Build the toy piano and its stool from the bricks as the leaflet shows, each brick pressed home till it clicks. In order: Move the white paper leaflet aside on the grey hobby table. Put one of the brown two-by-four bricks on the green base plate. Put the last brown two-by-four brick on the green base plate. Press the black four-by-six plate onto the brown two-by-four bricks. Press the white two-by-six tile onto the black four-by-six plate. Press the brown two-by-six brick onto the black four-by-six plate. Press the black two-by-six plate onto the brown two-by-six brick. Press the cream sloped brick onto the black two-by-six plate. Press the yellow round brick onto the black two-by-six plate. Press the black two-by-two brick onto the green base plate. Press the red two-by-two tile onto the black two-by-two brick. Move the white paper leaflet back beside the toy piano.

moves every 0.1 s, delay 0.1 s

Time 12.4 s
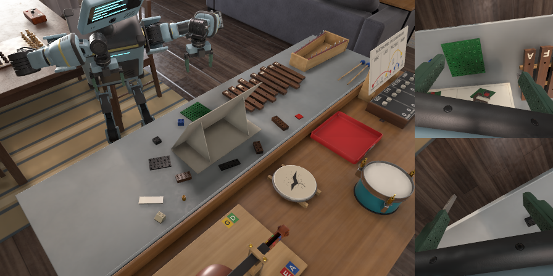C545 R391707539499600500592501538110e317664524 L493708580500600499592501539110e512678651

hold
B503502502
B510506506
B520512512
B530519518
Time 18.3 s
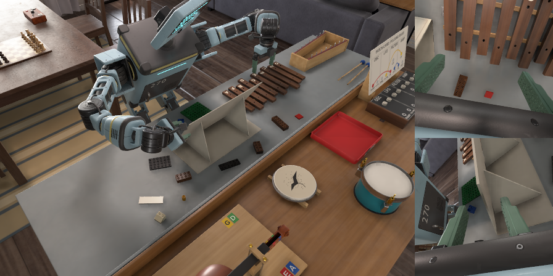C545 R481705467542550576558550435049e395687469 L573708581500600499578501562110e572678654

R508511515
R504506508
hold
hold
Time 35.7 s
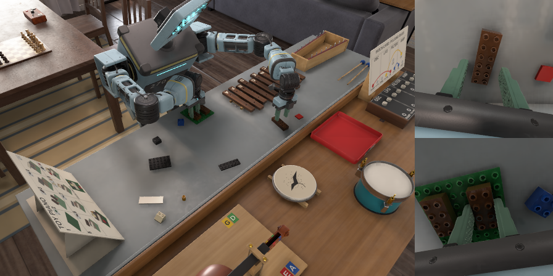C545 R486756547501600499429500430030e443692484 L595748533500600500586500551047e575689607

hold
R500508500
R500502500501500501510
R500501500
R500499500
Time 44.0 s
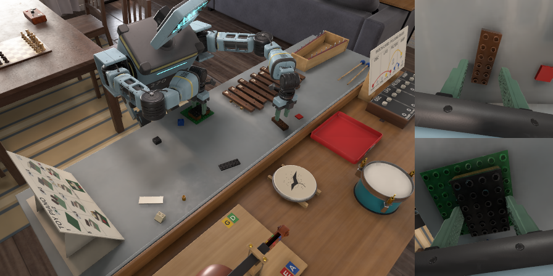C545 R492753552501600500570499428063e449692488 L595748533500600499586500551047e574688607

R499520500
R499515500
hold
hold
R499506499
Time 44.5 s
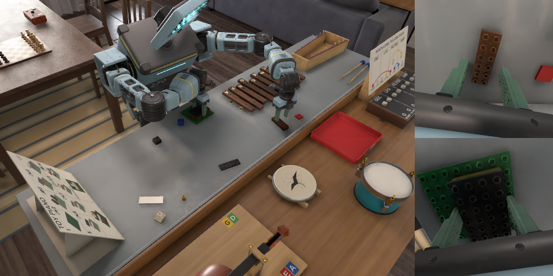C545 R492755552501600500570500428063e449693488 L595748533500600500586500551047e574688607

R499502499499501501510
R499500500499501501508
hold
hold
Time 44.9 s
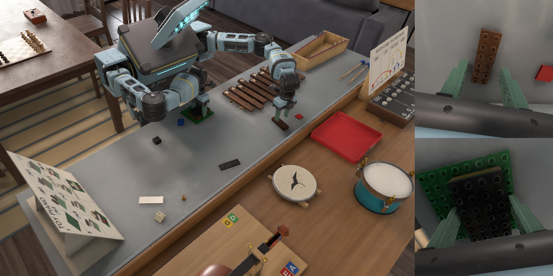C545 R492755552500600499569500428071e449693489 L595749533500600500586500551047e574688607

R500498500500500500504
R500487499
R500477499
R500482500
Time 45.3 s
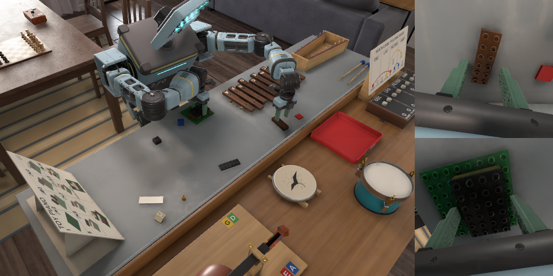C545 R492752552500600499569499428075e449692489 L595749533500600500586500551047e574688607

hold
hold
R500500500500500500465
hold
hold
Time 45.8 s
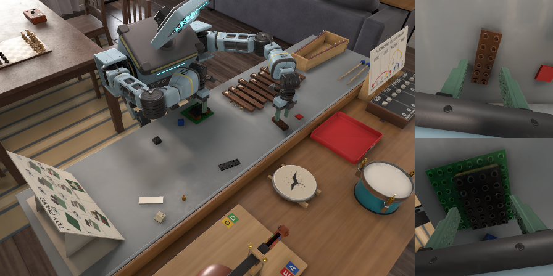C545 R492749552500600499569499428074e449690489 L595749533500600500586500551047e574688607

hold
hold
hold
R500501500
R500507500
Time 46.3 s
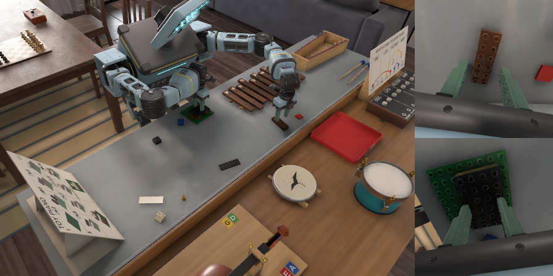C545 R492748552500600499569499428040e449689489 L595749533500600500586500551047e574688607

R500513500
R501517501
R501520500
R501521500
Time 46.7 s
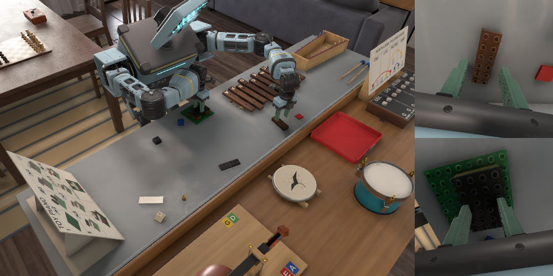C545 R492750552500600499569499428040e449691489 L595748533500600500586500551047e574688607

R500520500
hold
hold
R500510500
R500501499
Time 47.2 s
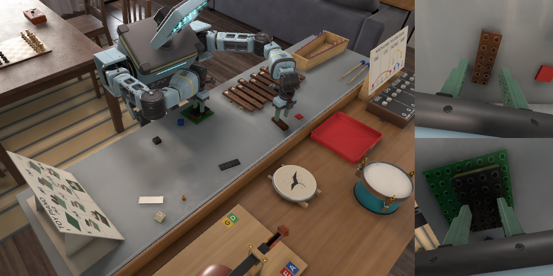C545 R492751552500600499569499428040e449691489 L595748533500600500586500551047e574688607

R498491494501498500500
R495483485501497500508
R489486468500494500500
R483495451499491500508e457495472
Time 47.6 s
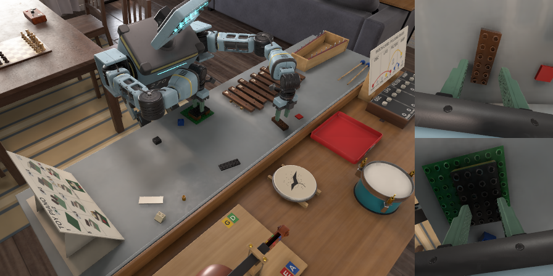C545 R491747549500600500571500429047e446690486 L596749533500600500586500551047e574688607

R480500443500490500500
R480501440500490500507
R480502441500490500500
R480501441499489500507
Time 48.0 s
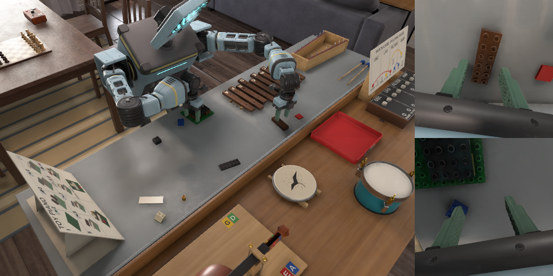C545 R483746526500600500580500440062e426690475 L595748533500600500586500551047e574688607

R479500441499489500500
R479500441499489500506
R480501442499490500500e458499496
R480501441499490501507
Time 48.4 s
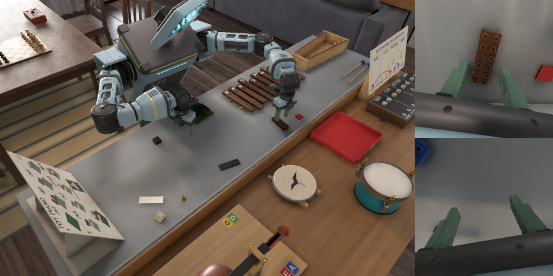C545 R474747501500600500589500454075e404692469 L595748533500600500586500551047e574688607

R480500441500489501500
R480500441500489500507
R480501441499489500500
R480501442499489500507
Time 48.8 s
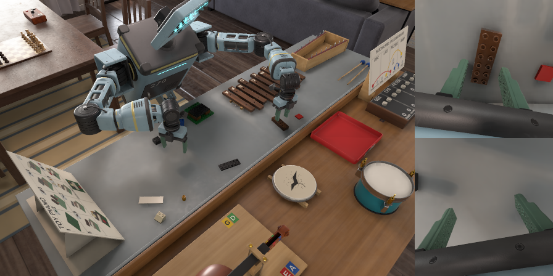C545 R465747476500600500595500468089e389693469 L595748533500600500586500551047e574688608

R480501442499489500500
R480501442500489500506e489498502
R480500442500489500500
R480500442499490500507
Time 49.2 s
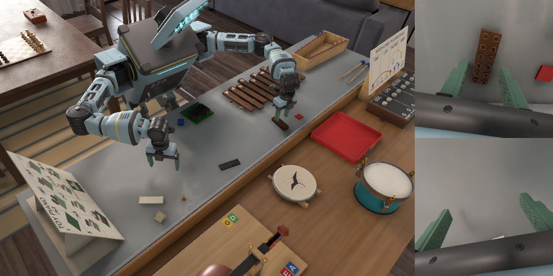C545 R456747451500600500599500483102e382694470 L595748533500600500586500551047e574688608

R481501444499490500500
R483501448499490500500
R488504463499493500500
R493508478499496501500
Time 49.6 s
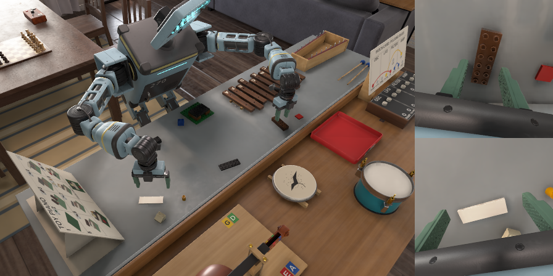C545 R448747427500600500600500498109e384694470 L595749533500600500586500551047e574688607

R498506491
R500502497499499500500
hold
hold
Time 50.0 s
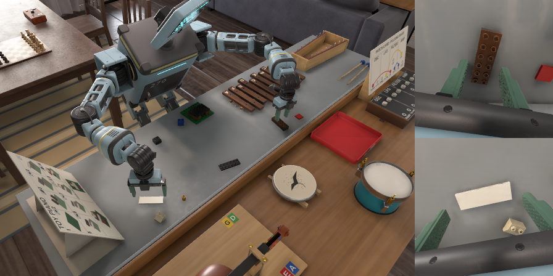C545 R446749421500600500600500502109e386695469 L595749533500600500586500551047e574688607

R500513500
R500525499
R500526500
R500519500
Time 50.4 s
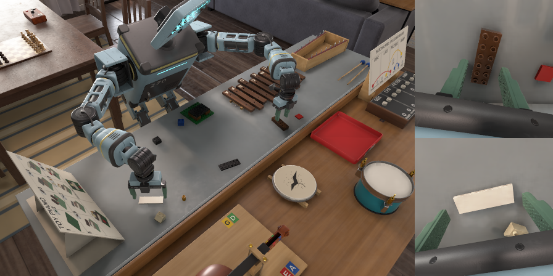C545 R446755420500600499600500502109e386697469 L595749533500600500586500551047e574688607

R500510500
hold
hold
R500500500500500500460
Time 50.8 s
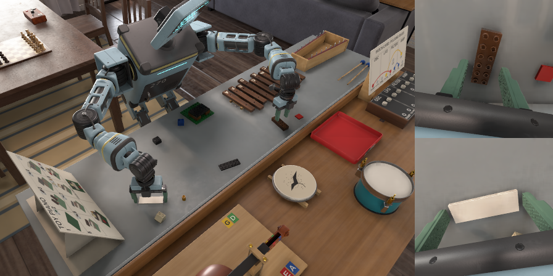C545 R446760420500600499600500502109e386699469 L595749533500600500586500551047e574688607

R500500500500500500460
R500500500500500500460
R500500500500500500460
R500500500500500500490
R500500500500500500490
R500500500500500500490
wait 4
R502489506500499500500
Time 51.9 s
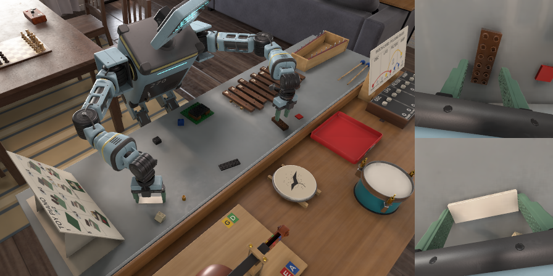C545 R446760420500600499600500502095e386699469 L595749533500600500586500551047e574688607

R505480515500497500500
R510482533500495500500
R515491550501492500500e486493502
R518496558501491500500
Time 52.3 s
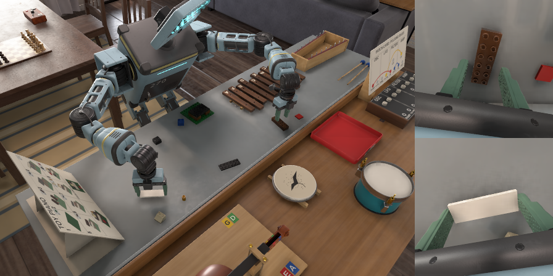C545 R448754427500600499600500506095e383697470 L595749533500600500586500551047e574688607

R519497561501490500500
R519496561500490500500
R520497562500490500500
R520497562501490500500
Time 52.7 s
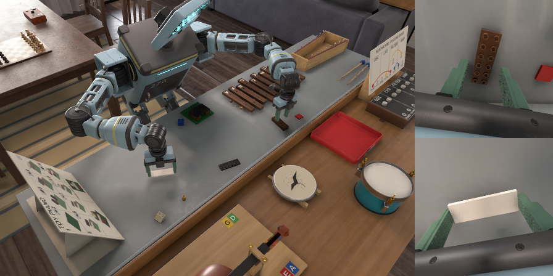C545 R456752453500600499598500520095e381696470 L595748533500600500586500551047e574689607

R519497561501491500500e519495498
R519497561501491500500
R520497561501490500500
R520498561501490500500
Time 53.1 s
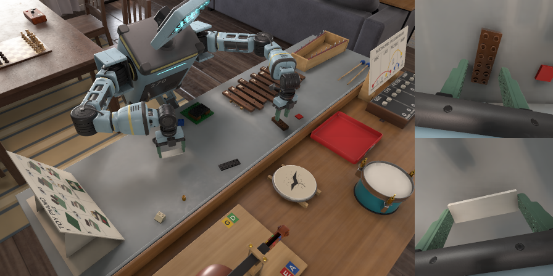C545 R464751479501600499594500534095e388694469 L595748533500600499586500551047e574688607

R520497561500490500500
R519497561500490500500e545496503
R519496561500490500500e549495506
R518496560501491500500e550494510
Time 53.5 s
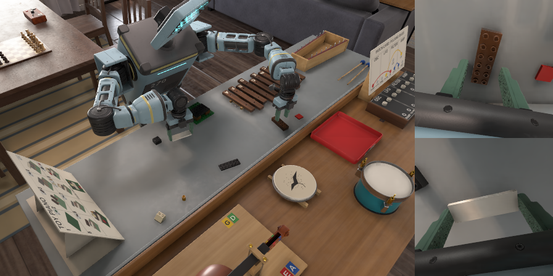C545 R473749505500600499588500548095e405694469 L595749533500600500586500551047e574688607

R519496560501491500500
R519497560501490500500
R519497560501490500500
R518496558500491500500
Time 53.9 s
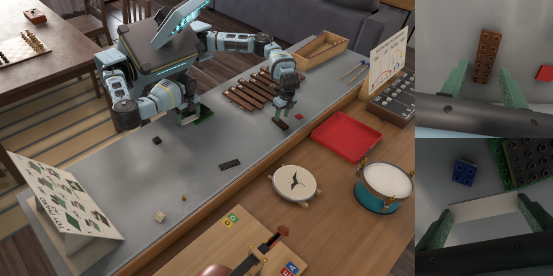C545 R481748531500600499580500560095e428692476 L595749533500600500586500551047e574688607

R517497554500492500500
R512503540501494500500
R507508523501496500500
R503506509
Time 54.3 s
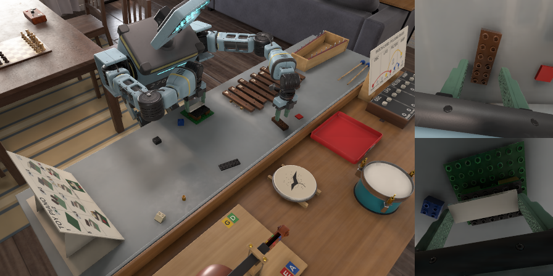C545 R488747554500600499573501569095e448691488 L596749534500600500586500551047e574688607

R501502502
R500500500
hold
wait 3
R502502498
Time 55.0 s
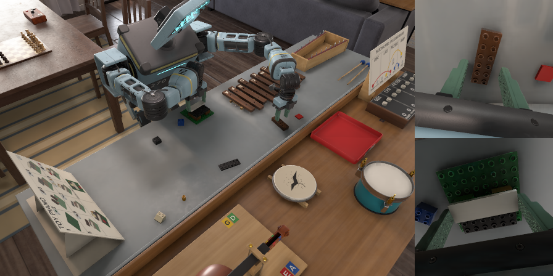C545 R488749556500600500571500570095e450692489 L595749533500600500586500551047e574688607

R503503497
R502504497
R501504498e499498499
R501504499
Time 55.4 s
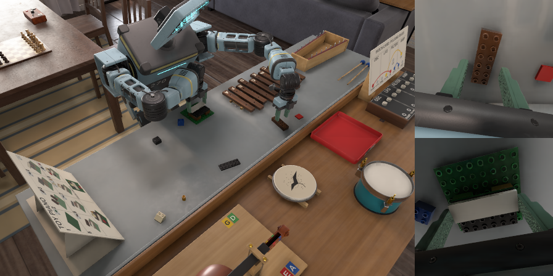C545 R489750555500600500572500570095e450693489 L595749533500600500586500551047e574688607

R501503499
R501505499
R501509499
hold
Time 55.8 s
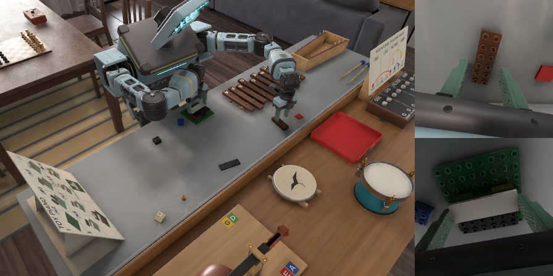C545 R490751555500600500572500570095e450693489 L595748533500600500586500551047e574688607

hold
R500505499
R500501499500500500510
R500501499500500500508
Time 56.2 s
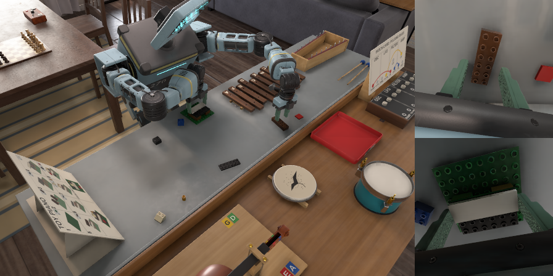C545 R490751555500600500572500570095e450693489 L595749533500600500586500551047e574688607

hold
R500500500
R500498500500500500504
R500494500
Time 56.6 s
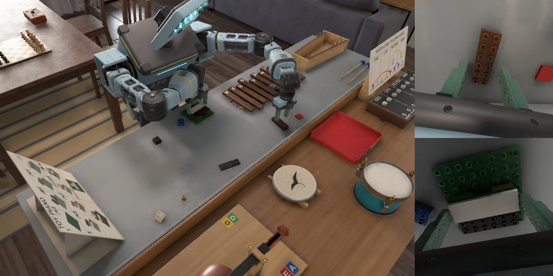C545 R490751554500600500572500570103e450693489 L595748533500600500586500551047e574688607

R500490500
R499492500
R499496500
hold
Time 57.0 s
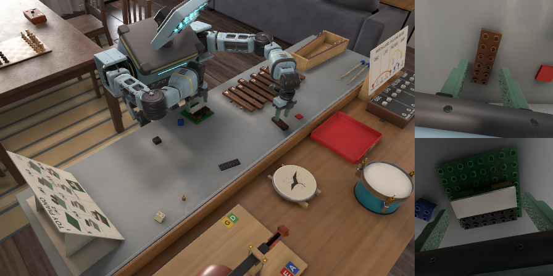C545 R489748554500600500572500570107e449691489 L595748533500600500586500551047e574688607

hold
R500500500500500500465
hold
hold
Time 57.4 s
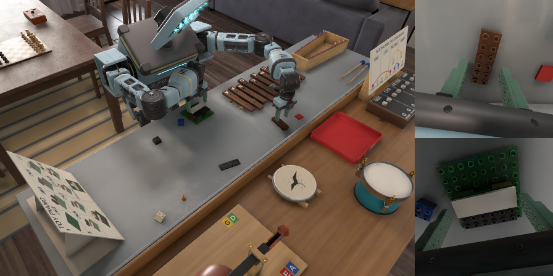C545 R489748554500600500572500570094e449691489 L595749533500600500586500551047e574688607

hold
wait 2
R500501501
R500507501
R500513500
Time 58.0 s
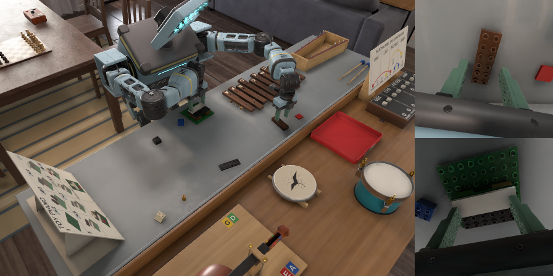C545 R489748554500600500572500570072e449691489 L595749533500600500586500551047e574688607

R500516499
R500519499
R500519499
hold
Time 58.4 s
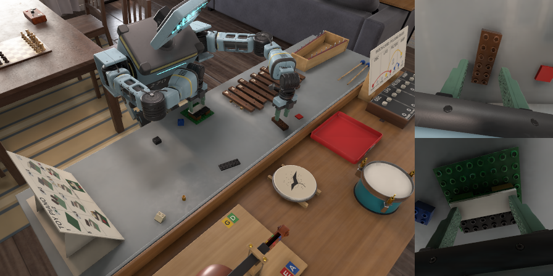C545 R489750555501600500572500570072e450693489 L595748534500600499586500551047e574688607

hold
hold
L502511499
L503521499501499500500
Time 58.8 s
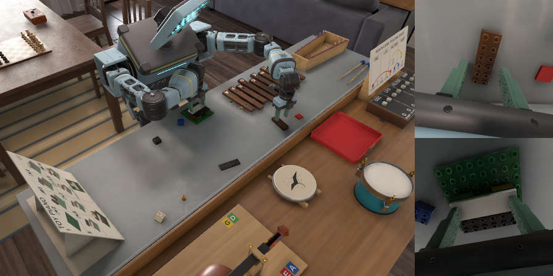C545 R489750555500600499572501570072e450693489 L595749533500600499586500551047e574688607

L502523500
R500516499 L501517499500500500460
R500509500 L501510500500500500460
R500502500 L501503499500500500460
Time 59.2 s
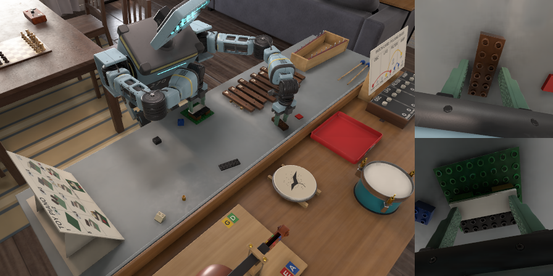C545 R489750555500600499572501570072e450693489 L596757534500600500586500552038e574692607

R500501500 L501500499500500500469
hold
R500501500
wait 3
R502491494500504500500 L500486500
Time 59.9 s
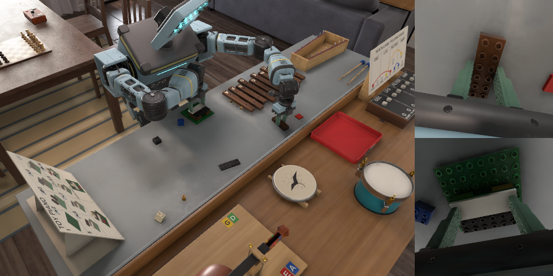C545 R489750555500600500572500570072e450693489 L596757533500600500586500552031e574693606

R506484486500509500496 L499470500
R512487472500518499500 L492454502500503500500
R517496460500525500500 L482450504500507501500
R520500452500529500500e489501493 L463463506500514500500e501479513
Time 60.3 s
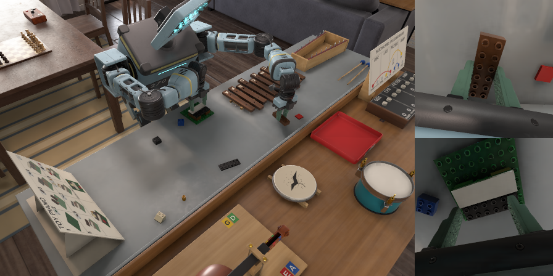C545 R492746549500600500581500559068e447690487 L595746534500600500586500550031e574688608

R520501452500530500495e483499489 L446483509501521500500e500485515
R520501452500530499500e486498491 L438495511501524500500
R521501452500530499497e487499492 L435499511500525501500
R521501452500530500500 L435502511501525501500
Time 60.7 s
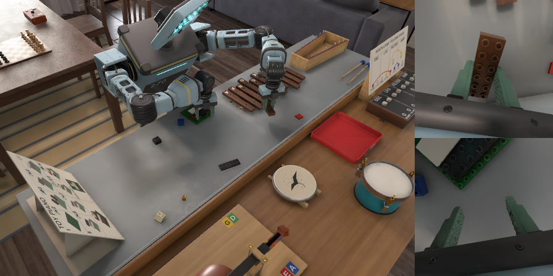C545 R501746528500600499598500519063e440690482 L574735537501600500597499525031e575682614

R520501452500530500497 L435501511501526501500
R520502453500530500500 L434501510500526501500
R520501452500531500497 L434501510500526501500
R520501453500530500500 L435502511501525501500e493494478
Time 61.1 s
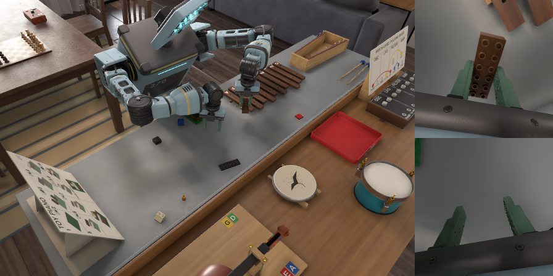C545 R509747507499600500596500474057e438691480 L546735541501600500599499487031e575681613

R521501453500530499497 L434501511501525501500e490493472
R521502453500530499500 L435501510500525501500e487492468
R520502454500529500500 L437502510500525501500
R520501456499527500500 L443508509500522501500
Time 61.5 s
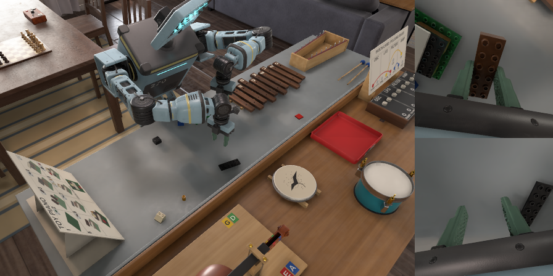C545 R518747487500600500575501434051e441692483 L518735546501600500588500452031e571678602

R518502461499525500497 L452517508500518501500
R515504469499520500500 L468522505500513501500
R510507480500513500500 L486524502
R506507490499507499500 L496518500
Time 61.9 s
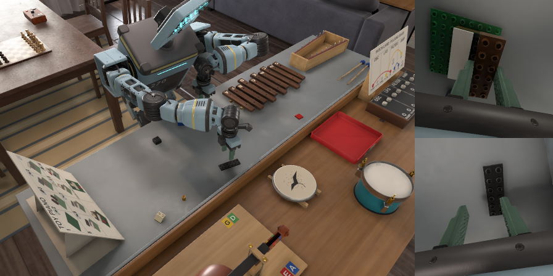C545 R525748469499600500546501411048e451693491 L498741549500600500571500430031e564679588

L499508500500500500500
R501500499
hold
hold
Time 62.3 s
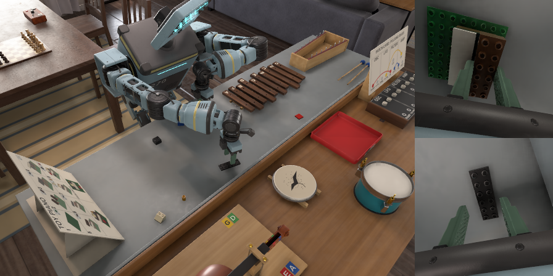C545 R526750467500600499540500408048e454694493 L497746549500600500571500429031e564682586

hold
hold
L498502500
L496504500
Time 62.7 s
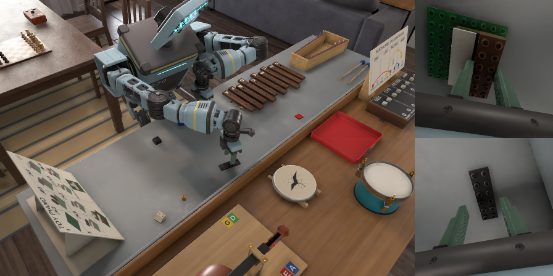C545 R527749467500600499540499408048e454694493 L497746549500600500571500429031e564682586

L496504500
L497503499e496498496
L498503499
L498504499
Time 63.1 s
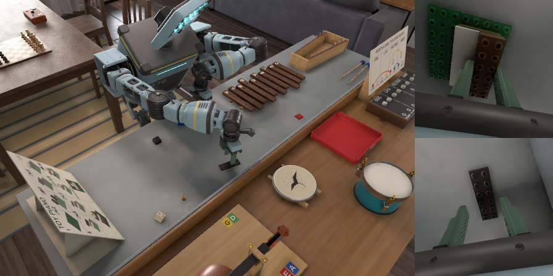C545 R527749467500600499540499409048e454694493 L495748549500600500571500429031e563682584

L499506500
L499508500
L499509500
hold
